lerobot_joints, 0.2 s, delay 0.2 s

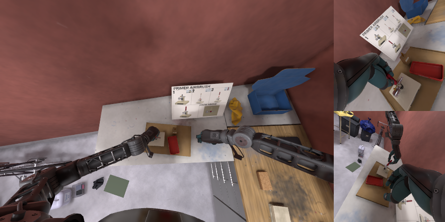R joints 75 70 -117 122 91 -28 -45, 330 -191 271, 0 1 -100, 12 99 1, 21, tips 15 29 124, 23 65 125, 6 65 125, -10 40 66. L joints 5 43 -59 115 0 -50 46, 343 97 166, -1 -2 -100, -90 43 0, 6, tips 15 -37 124, 23 -58 125, 6 -57 125, -10 -42 56. Torso joints 732. Base. Head 6 69. Camera 216 6 970, 36 4 -93, 11 -99 0
{"right_j1.pos": 74.8, "right_j2.pos": 70.2, "right_j3.pos": -116.6, "right_j4.pos": 122.1, "right_j5.pos": 90.8, "right_j6.pos": -27.6, "right_j7.pos": -44.8, "right_grip.pos": 22, "right_thumb_x.pos": 15.0, "right_thumb_y.pos": 28.7, "right_thumb_z.pos": 124.1, "right_index_x.pos": 23.5, "right_index_y.pos": 64.8, "right_index_z.pos": 124.8, "right_middle_x.pos": 6.1, "right_middle_y.pos": 64.9, "right_middle_z.pos": 125.2, "right_ring_x.pos": -10.4, "right_ring_y.pos": 40.5, "right_ring_z.pos": 65.9, "left_j1.pos": 4.8, "left_j2.pos": 42.6, "left_j3.pos": -58.8, "left_j4.pos": 114.6, "left_j5.pos": 0.0, "left_j6.pos": -50.4, "left_j7.pos": 46.3, "left_grip.pos": 6, "left_thumb_x.pos": 15.2, "left_thumb_y.pos": -37.0, "left_thumb_z.pos": 124.0, "left_index_x.pos": 23.3, "left_index_y.pos": -58.5, "left_index_z.pos": 125.1, "left_middle_x.pos": 5.8, "left_middle_y.pos": -57.0, "left_middle_z.pos": 124.8, "left_ring_x.pos": -9.7, "left_ring_y.pos": -42.3, "left_ring_z.pos": 56.5, "t1.pos": 732.0, "forward.pos": 0.0, "left.pos": 0.0, "turn_left.pos": 0.0, "pan.pos": 6.1, "tilt.pos": 68.7}

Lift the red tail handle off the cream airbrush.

{"right_j1.pos": 74.8, "right_j2.pos": 70.2, "right_j3.pos": -116.6, "right_j4.pos": 122.1, "right_j5.pos": 90.7, "right_j6.pos": -27.5, "right_j7.pos": -44.8, "right_grip.pos": 22, "right_thumb_x.pos": 14.6, "right_thumb_y.pos": 28.4, "right_thumb_z.pos": 123.9, "right_index_x.pos": 23.5, "right_index_y.pos": 64.9, "right_index_z.pos": 124.8, "right_middle_x.pos": 6.1, "right_middle_y.pos": 65.1, "right_middle_z.pos": 125.2, "right_ring_x.pos": -10.4, "right_ring_y.pos": 40.5, "right_ring_z.pos": 66.0, "left_j1.pos": -4.5, "left_j2.pos": 32.1, "left_j3.pos": -51.7, "left_j4.pos": 114.9, "left_j5.pos": -17.1, "left_j6.pos": -66.2, "left_j7.pos": 63.4, "left_grip.pos": 0, "left_thumb_x.pos": 16.0, "left_thumb_y.pos": -49.4, "left_thumb_z.pos": 119.7, "left_index_x.pos": 22.2, "left_index_y.pos": -52.8, "left_index_z.pos": 123.2, "left_middle_x.pos": 5.5, "left_middle_y.pos": -51.5, "left_middle_z.pos": 122.1, "left_ring_x.pos": -9.7, "left_ring_y.pos": -41.5, "left_ring_z.pos": 57.0, "t1.pos": 731.9, "forward.pos": 0.0, "left.pos": 0.2, "turn_left.pos": 0.0, "pan.pos": 6.1, "tilt.pos": 68.7}
